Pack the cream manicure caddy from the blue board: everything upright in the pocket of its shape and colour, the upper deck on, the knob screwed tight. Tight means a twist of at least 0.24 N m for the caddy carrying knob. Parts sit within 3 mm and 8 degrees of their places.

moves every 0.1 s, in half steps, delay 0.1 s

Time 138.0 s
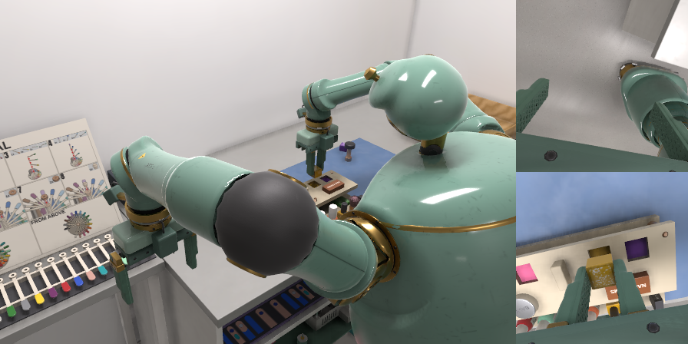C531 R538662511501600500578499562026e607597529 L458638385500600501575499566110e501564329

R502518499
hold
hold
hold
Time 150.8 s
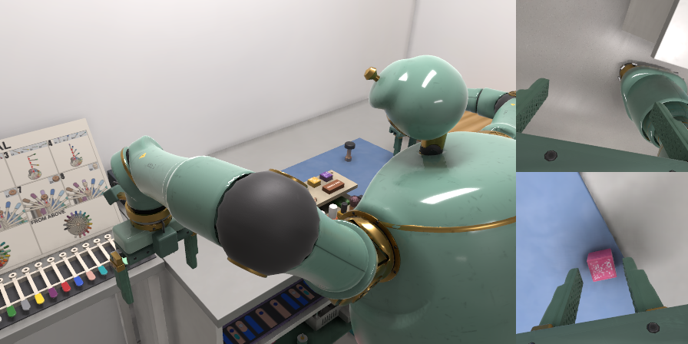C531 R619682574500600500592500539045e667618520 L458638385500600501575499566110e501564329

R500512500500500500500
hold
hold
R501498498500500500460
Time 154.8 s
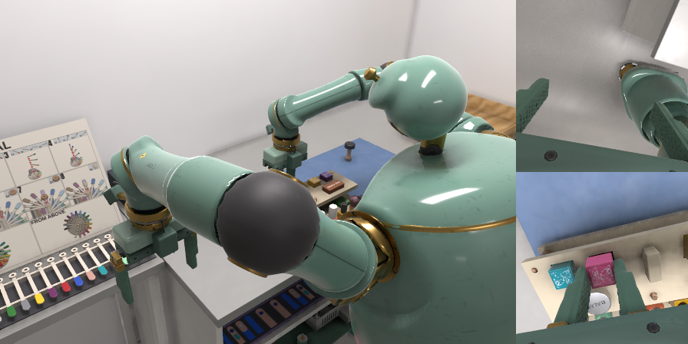C531 R516666495500600499579501561026e583599520 L458638385500600501575499566110e501564329

hold
R500500500
hold
R503500497502498499500
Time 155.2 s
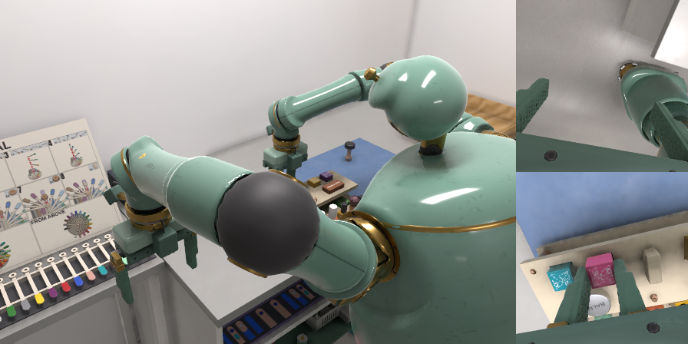C531 R516667495500600499579501561026e583599521 L458638385500600501575499566110e501564329

R506502494
R505504496500498500500
R502506499
R502508499
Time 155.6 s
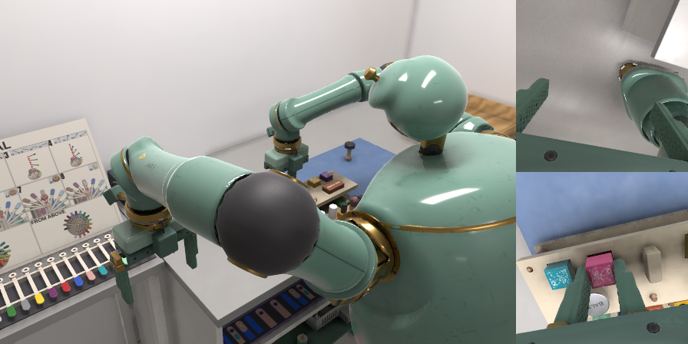C531 R517667494500600499578500562026e583599521 L458638385500600501575499566110e501564329

R502510499
R502512499
R500512500
R500508500
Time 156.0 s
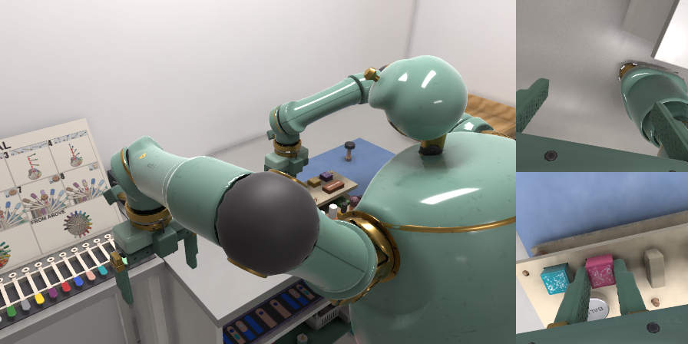C531 R517670494500600499578500562026e583600521 L458638385500600501575499566110e501564329

hold
hold
R502500499500500500510
hold
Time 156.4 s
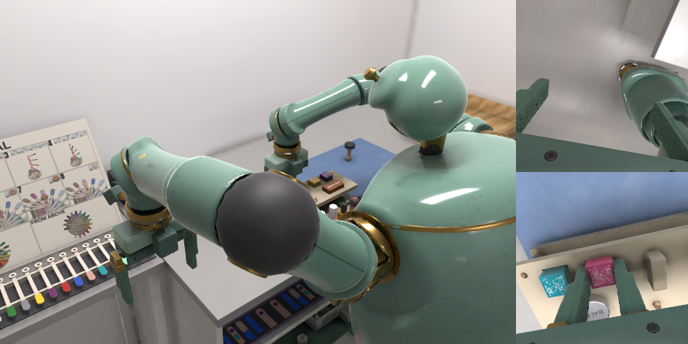C531 R517671494500600499578500562027e583601521 L458638385500600501575499566110e501564329

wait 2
R500496500
R500482500
R504464505500498500500
R520454523500488500500
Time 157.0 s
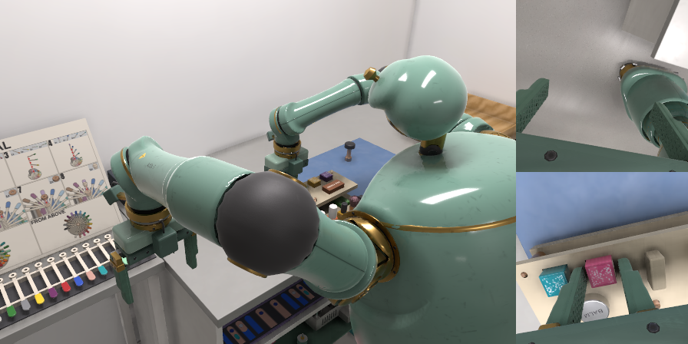C531 R517669494500600499578500562036e583600521 L458638385500600501575499566110e501564329

R537454545500478500500
R551462566500470500500
R557472577500464500518
R558482581500462500500
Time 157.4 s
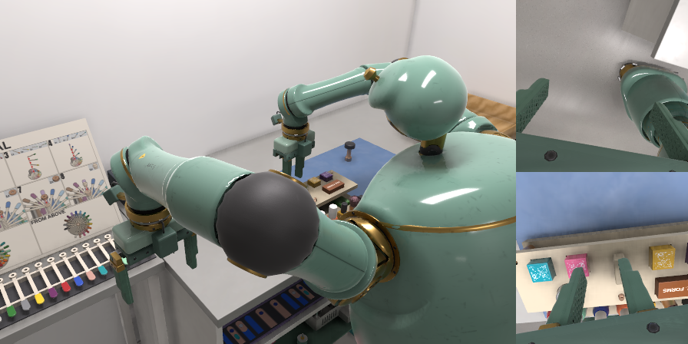C531 R523660503500600499569501573036e592597525 L458638385500600501575499566110e501564329

R560488580499462498500
R560492580501462498500
R560494580502462499500
R558496581502464499500
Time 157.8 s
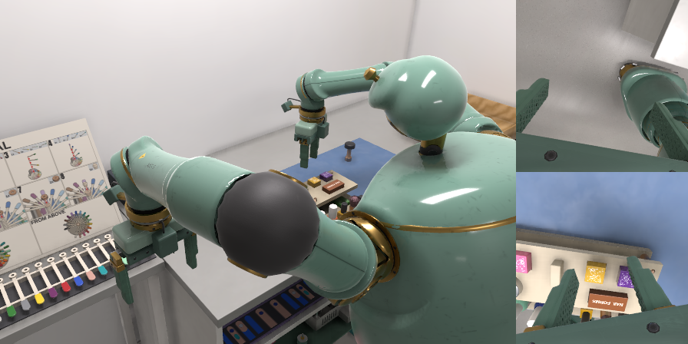C531 R534658518500600499549501587054e607601530 L458638385501600501575499566110e501564329

R559500583502464499500
R558500581502462499500
R560502580500462500500
R560504580499464498500
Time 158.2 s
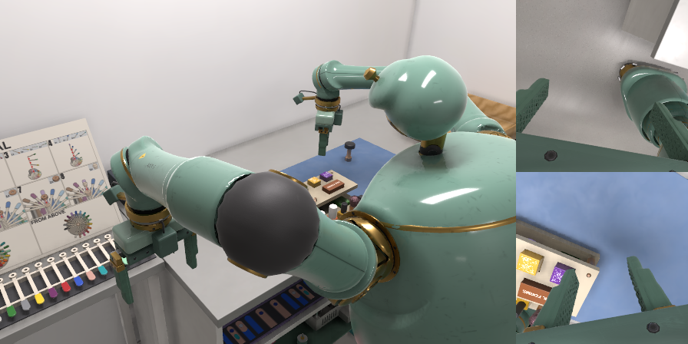C531 R548657537500600500520500598054e620606533 L458638385500600501575499566110e501564329

R560508580502464499500
R558510581502462499500
R558512581502462499500
R558514581502464499500
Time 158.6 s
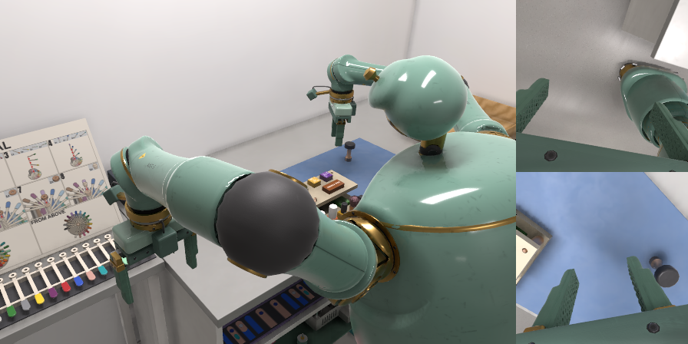C531 R558658552500600500496500600054e629611533 L458638385500600501575499566110e501564329

R557520579502464499500
R553528570502468499500
R542536556502474499500
R524538532502484499500
